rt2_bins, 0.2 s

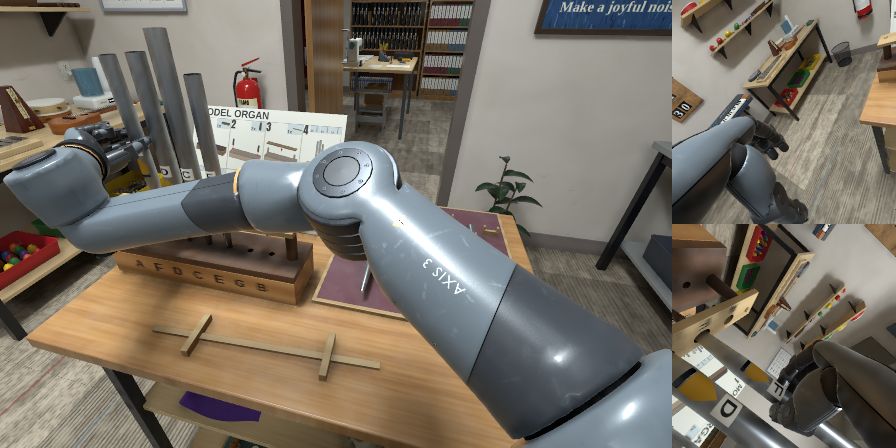R 790 40 285, 69 -72 1, 72 69 -4, 19, tips 18 31 123, 25 66 124, 6 65 124, -14 43 56. L 458 442 287, 1 0 -100, -95 -31 -1, 68, tips 17 -4 124, 27 -89 125, 6 -89 125, -13 -40 66. Base. Head -25 33. Camera 131 -38 475, 76 -36 -54, -43 -90 0

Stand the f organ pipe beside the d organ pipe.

0 128 128 122 128 128 128 244 128 128 128 128 128 128 128 128 128 128 128 128 128 128 128 128 128 128 75 128 128 128 128 128 128 128 128 128 128 128 128 128 128 128 128 128
